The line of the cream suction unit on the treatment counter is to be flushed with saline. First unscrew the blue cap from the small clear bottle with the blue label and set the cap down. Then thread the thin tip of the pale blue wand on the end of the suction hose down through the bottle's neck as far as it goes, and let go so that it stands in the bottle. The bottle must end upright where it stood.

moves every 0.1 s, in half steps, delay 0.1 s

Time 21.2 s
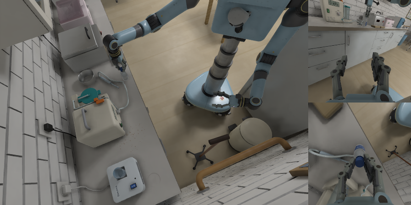C562 R420709428500600499600500495024e478666481 L570735375405518526524487596068e655710432

R502508501503394504500
R500510500504392502500
R500510500504392502500
R500510500504394502500
R500510500502394501500
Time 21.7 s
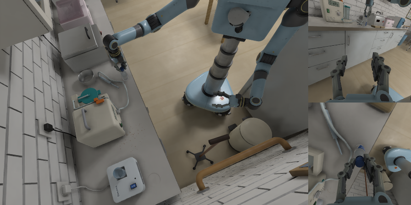C562 R420709427499600499561501579024e478666481 L570735375405518526524487596068e655710432

R500510500502394501500
R502508501502398501500
R502508501502414501500
R502508501502432501500
R500504500500452500500
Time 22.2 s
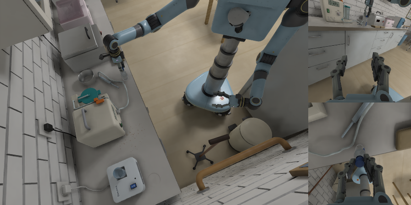C562 R420709428499600499476501597024e478666481 L570735375405518526524487596068e655710432

R500498500500468500500
R500490500500476500500
R502478501500478500500
R503464499500484500500
R503462499
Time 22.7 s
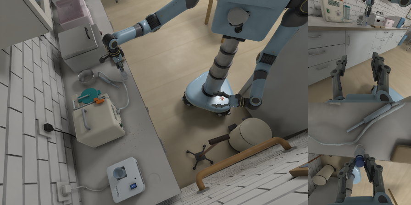C562 R420707428499600499447501585024e477666482 L570735375405518526524487596068e655710432

R502474501
hold
hold
hold
R490498519500512500500
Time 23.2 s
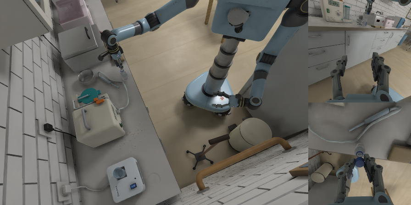C562 R420702428499600499445501583024e476664482 L570735375405518526524487596068e655710432

R475498541500526500500
R462502566501540498500
R456510577501550498500
R461530572500554500500
R470552556500550500500
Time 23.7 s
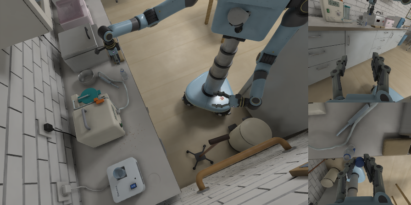C562 R413703440500600500469500595024e474660489 L570735375405518526524487596068e655710432

R483574532500540500500
R492584511500532500500
R499588502502526501500
R500584500501524503500
R501570498499520502500
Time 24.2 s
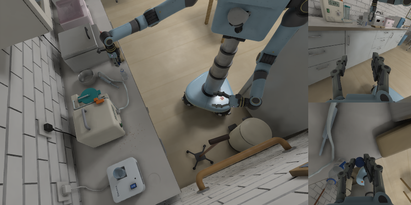C562 R409722447501600500504500600024e476664490 L570735375405518526524487596068e655710432

R501554498499514502500
R500536500
R502526501
R500514500
hold
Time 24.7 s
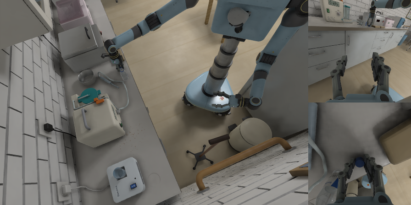C562 R409735447500600500515500599024e478667486 L570735375405518526524487596068e655710432

hold
hold
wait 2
R500496500
hold
hold
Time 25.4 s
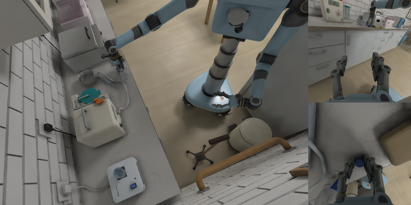C562 R409736447500600500515500599024e478668486 L570735375405518526524487596068e655710432

hold
R502500501500500500516
hold
hold
R500498500
R500496500
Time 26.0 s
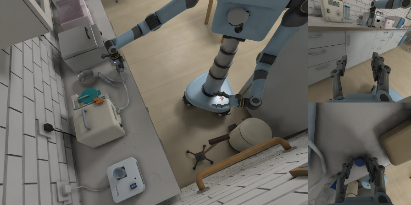C562 R409736447500600500514500599040e478668486 L570735375405518526524487596068e655710432

R500478500500504500500
R500456500500510500500
R497430496500516500500
R492418489499522502522
R472420471496530507500
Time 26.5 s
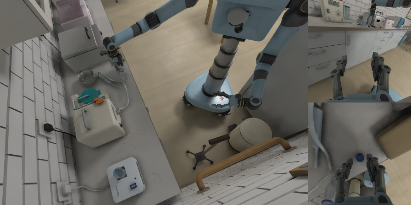C562 R409727447500600500521500598040e477666488 L570735375405518526524487596068e655710432

R457434454495536513500
R445448441495538518500
R440460438495538518500
R449470447496532516500
R465478463498522512500
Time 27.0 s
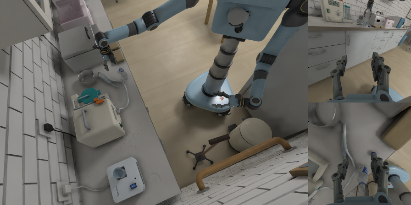C562 R397711435488599498550508586062e474656474 L570735375405518526524487596068e655710432

R483488482498512508500
hold
R498500499
hold
hold
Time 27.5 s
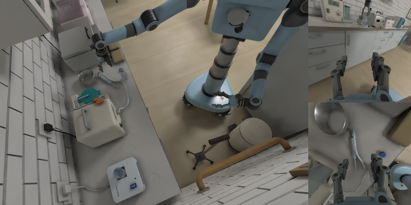C562 R392708430482598498558512580062e474650466 L570735375405518526524487596068e655710432

R500498500
R500498500 L500502500
L500506500
Re499512502 L500510500e500512500
Re498520504 L502514501e501520503
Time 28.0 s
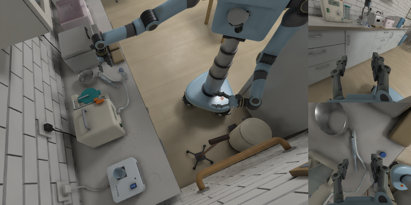C562 R392708430482598498558512580062e474650466 L570736375405518526524487596068e655710431

R502498501e498522504 L502518501e501524503
Re498522504 L500520500e500522500
Re495526504 L500524500e500526500
R500498500e495528504 L500530500e500532500
Re495528502 L500532500e502536501
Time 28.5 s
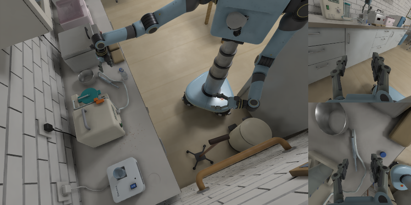C562 R392708430482598498558512580062e473656467 L570742375405518526524487596068e655716432

Re495530502 L502534501e501538503
Re495532502 L502536501e501540503
Re493532501 L502540501e500542500
Re494532499 L500542500e500544500
Re494532499 L500544500e500544500
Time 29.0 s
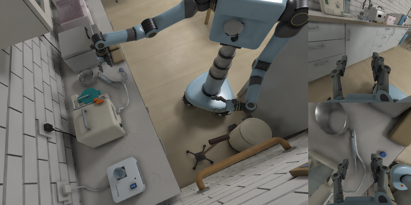C562 R392708430482598498558512580062e472664468 L570752375405518526524487596068e655726432

Re492530498 L499544502e500544500
Re493530496 L500546500e500544500
Re494530494 L500546500e500544500
Re494528494 L502546501e500544500
R502498501e494526494 L502544501e500544500
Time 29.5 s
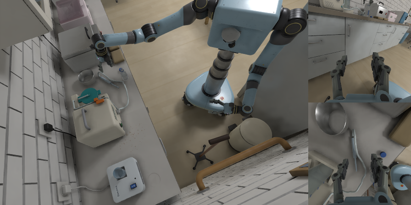C562 R392708430482598498558512580062e470672467 L570764375405518526524487596068e655738432

Re493526492 L500544500e500544500
Re493526492 L500544500e500544500
R502500501e494526490 L500542500e500544500
Re494526490 L500538500e500544500
Re495524488 L500536500e501544503
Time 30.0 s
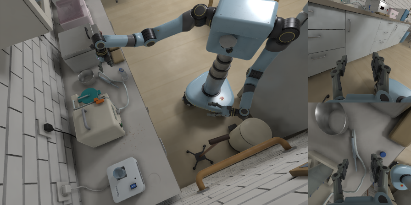C562 R392707430482598498558512580062e468680465 L570776375405518526524487596068e655749432

R500502500e493524487 L500534500e501544503
Re493522487 L500532500e501544503
Re495518488 L500528500e501536503
Re496514491 L500524500e500528500
R502500501e498510492 L502520501e500522500
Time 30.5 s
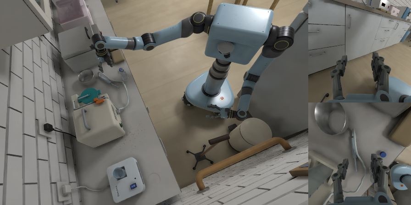C562 R392708430482598498558512580062e467686463 L570785375405518526524487596068e655761432

Re498510495 L502518501e500518500
L500512500e500514500
L500508500e500510500
hold
hold
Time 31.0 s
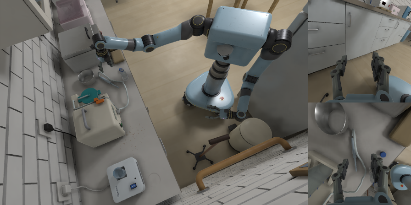C562 R392708430482598498558512580062e466688461 L570788375405518526524487596068e655765432

hold
R491518491500498500500
R484538480500496500500
R475560471500496500500
R470572470499496502500
R474576477
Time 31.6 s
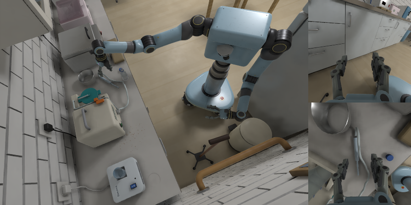C562 R388717426482598498556512582062e467687458 L570788375405518526524487596068e655765432

R481572490
R486556497
R491540500
R494530499
R496526500
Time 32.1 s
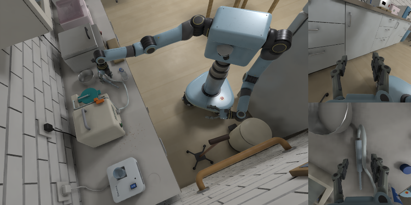C562 R384732423482598497555513582062e468685455 L570788375405518526524487596068e655765432

R496514498
hold
hold
R497506501500500500460
R497506501500500500460
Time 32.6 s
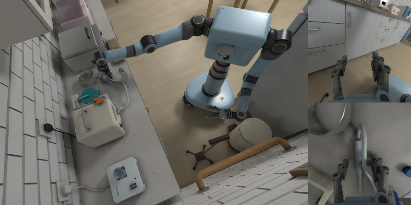C562 R384734423482598497555513582062e468683454 L570788375405518526524487596068e655765432

R496506498499500502460
R496506498499500502460
R496506498499500502462
hold
hold
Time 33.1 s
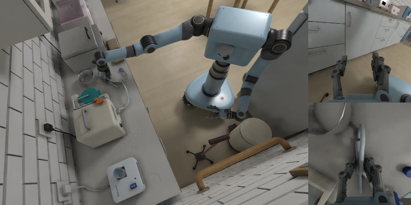C562 R384734423482598497555512582018e468684454 L570788375405518526524487596068e655765432

hold
hold
hold
R496486500495500504500
R496468498489500508500
R502458501482500513500
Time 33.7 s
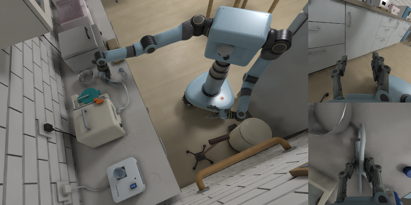C562 R383734423481598496555514582017e468686455 L570788375405518526524487596068e655765432

R507458499476500514500
R507466499479498514500
R507476499484498509500
R505486498
R503494499
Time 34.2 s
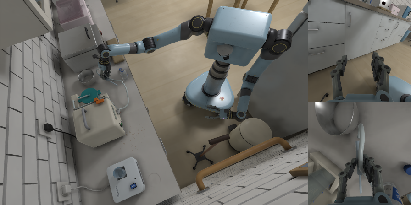C562 R384726423470593481552533578017e466700471 L570788375405518526524487596068e655765432

hold
hold
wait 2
R502496501 L500496500
R502486501499500502500e500492504 L500488500e500492500
R501474503e503478504 L500478500e500478500
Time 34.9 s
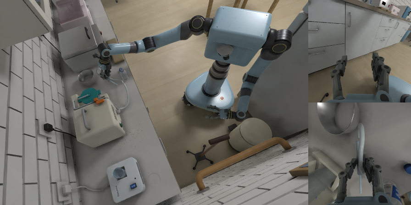C562 R385725423470593479552534578017e466700472 L570788375405518526524487596068e655765432

R501464503e503462499 L500466500499500502500e501466498
R500456500498500499500e505454496 L501458498e500458500
R500450500e504448493 L501450498e502456501
R502444501e504446493 L500444500e501456503
R502450501e506450494 L502450501498500499500e499456502
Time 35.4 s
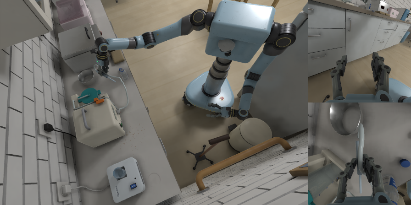C562 R385713423469593478552535578017e467691471 L570777375405517526524488596068e655757432

R500456500e505452496 L502456501e500456500
R500458500e505454496 L500460500e500456500
R502460501e505456498 L500460500e500456500
R502458501e505454498 L502458501e500456500
R500456500e505452496 L502456501e500456500
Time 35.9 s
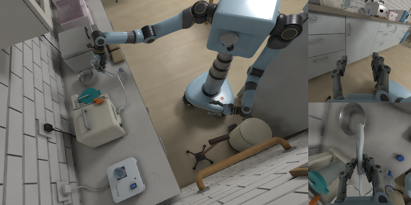C562 R385702423469593478552535578017e468678470 L570765375405518525524488596068e655745432

R500458500e505452496 L499458502e500456500
R502458501e504454497 L499460502e500456500
R502456501e504454497 L502458501e500456500
R500458500e504454497 L502460501e501456498
R500460500e504454497 L500460500e501456498
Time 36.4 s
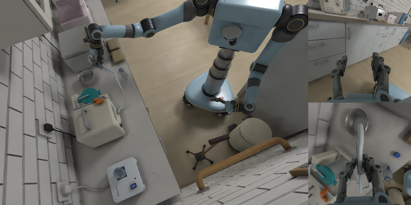C562 R385690423469593479552535578017e469665469 L570754375405518525524488596068e655733432

R500458500e504452497 L500456500e500456500
R502456501e504452497 L502456501e500456500
R502456501e504452497 L502458501e501456498
R502458501e504452497 L500460500e501456498
R500460500e504452497 L500458500e500456500
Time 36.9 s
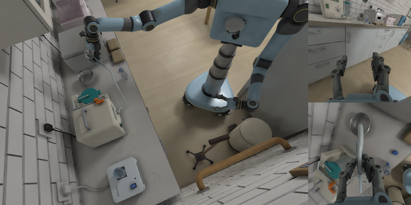C562 R385679423469593479552535578017e470652469 L570743375405518525524488596068e655722432

R499462502e504454497 L502462501502500501500e501456498
R501468503e503458499 L502470501e499456497
R502480501502500501500e503472499 L500482500e499470497
L500492500
hold
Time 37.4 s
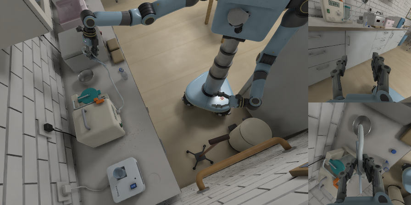C562 R385672423469593479552535578017e471641468 L570736375405517526524488596068e655711431

hold
hold
hold
R490498506495494509500
R482498508489488521500
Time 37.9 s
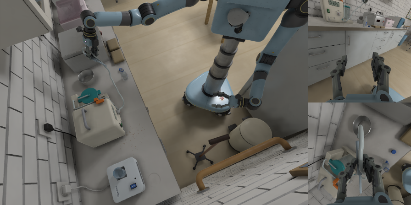C562 R385672423468593479551535578017e471642468 L570736375405517526524488596068e655711432

R483494511484480534500
R490490510486472543500
R499490506490466547500
R504490502492466548500
R503492495491468550500
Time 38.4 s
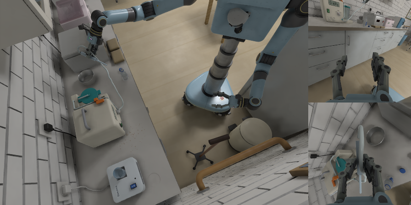C562 R381672425446574461518556581017e471653493 L570736375405517526524488596068e655711432

R501492489491468550500 L499498502
R501494485490468549500
R502494483487468550500
R507494483483466548500
R512496486483464543500
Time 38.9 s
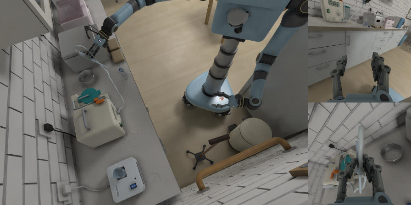C562 R380672423433541439470561574017e472643516 L570736375405517526524488596068e655711432

R522498494485462540500
R529496502484464539500
R538496509485460537500
R547498518485458535500
R558502527490454535500
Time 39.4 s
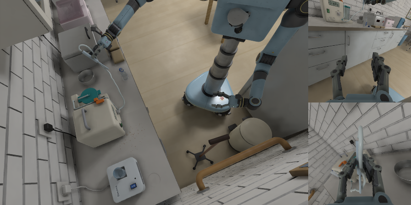C562 R387671423449508414429551548017e473639521 L570736375405517526524488596068e655711432

R564502532492454536500
R568502534492454536500
R570504538493456539500
R569504537494458540500
R566504533494460540500
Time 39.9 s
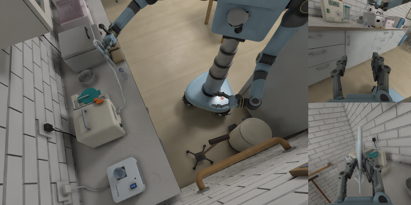C562 R403672431487490401404524510017e475645523 L570736375405517526524488596068e655711432

R555504525494466536500
R542506516496474528500
R523502508498486517500
hold
R504498502
